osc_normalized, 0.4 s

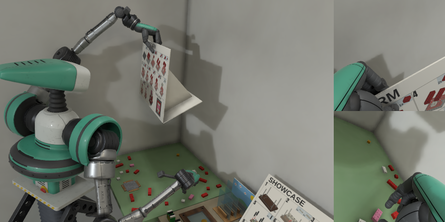R 348 -414 94, 24 10 -96, 93 25 26, 10, tips 15 29 124, 15 64 126, 6 44 74, -10 40 66, -22 39 59. L 453 -162 674, -10 -39 -92, -69 69 -22, 0, tips 15 -36 123, 20 -49 125, 3 -47 123, -12 -45 121, -28 -49 109. Base. Camera -543 -844 878, 79 48 -38, 53 -85 3

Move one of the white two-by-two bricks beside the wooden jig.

[0.045, 0.084, -0.309, -0.128, 0.293, 0.103, 0.79, 0.000, 0.000, 0.000, 0.000, 0.000, 0.000, 0.000, 0.000, 0.000, 0.000, 0.000, 0.000, 0.000, 0.000, 0.000, 0.000, 0.000, 0.000, 0.000, 0.000, 0.000, 1.00, -0.008, 0.006, 0.005, 0.000, 0.000, 0.000, -0.001, 0.006, -0.007, -0.003, -0.007, 0.006, 0.000, 0.000, 0.000, 0.000, 0.000, 0.000]
